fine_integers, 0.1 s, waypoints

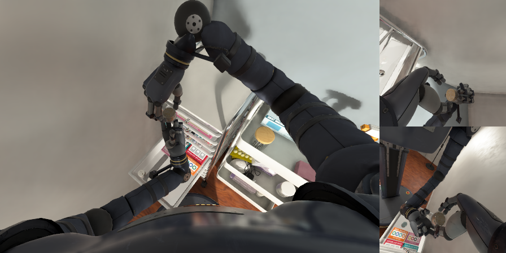R 380 19 1035, 0 0 -100, -60 80 0, 35, tips 15 20 124, 24 70 126, 7 70 125, -10 43 55, -22 42 51. L 379 24 970, 6 -10 99, -97 -23 3, 52, tips 15 -13 124, 23 -80 125, 7 -81 126, -10 -40 66, -21 -39 60. Camera 115 -9 1423, 48 -6 -88, -12 -99 0
38024,1936,103474,-10004,29748,58,3494,1508,2001,12422,2438,6991,12557,655,6999,12476,-1038,4339,5519,-2210,4193,5067,37900,2421,97000,1198,-465,17995,5246,1537,-1305,12431,2332,-8031,12517,666,-8070,12556,-983,-4048,6575,-2092,-3872,5975

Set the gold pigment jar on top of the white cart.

39947,704,102937,-9932,29772,74,1942,1695,4202,11896,2324,5816,12264,600,6014,12166,-1052,4358,5493,-2156,4217,5061,37952,2627,96591,2762,-1158,18274,5216,1521,-1274,12401,2334,-8072,12479,651,-8059,12569,-990,-4043,6578,-2095,-3884,5935
